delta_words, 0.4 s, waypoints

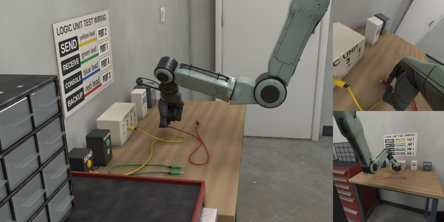R -26 547 1371, -15 98 -13, 32 17 93, 0, tips 21 42 129, 25 66 131, 8 53 76, -13 52 68. Base. Camera 1438, -1 33 94, 100 4 0

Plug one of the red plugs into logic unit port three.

R left 45 up 3 away 12 tipaway 2 ccw 5 tipleft 3 open 1t504523486i505478485m500500500r500500500 B500500500
